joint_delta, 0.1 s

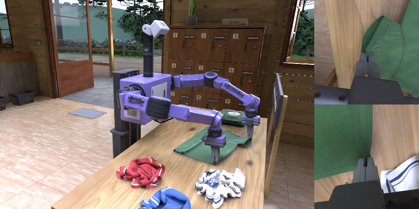R joints 99 33 68 100 -70 -82 7, 520 -112 836, 14 -2 -99, 98 -11 14, 5. L joints 100 30 65 67 -52 -83 -40, 643 217 863, 10 -1 -99, -99 11 -10, 3. Torso joints 699. Base. Camera 715 -1132 1414, -45 85 -29, 88 47 2

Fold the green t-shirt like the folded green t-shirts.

R524515490558455507551495 L554561487614478512540503 B500500500
